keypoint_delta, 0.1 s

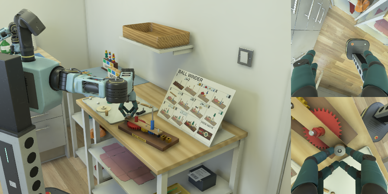R -90 747 1506, 1 100 0, -100 1 0, 22, tips 19 -18 131, 19 20 131, -19 6 127, -19 -7 127. L -777 574 1843, 0 100 0, 88 0 -47, 112, tips 19 66 131, 19 -66 131, -19 -66 131, -19 66 131. Base. Camera 1620, 0 40 92, 100 0 0

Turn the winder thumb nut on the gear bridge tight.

R511501495479499483524499519t500510497i500485495m500499500r500501500 L500500500 B500500500
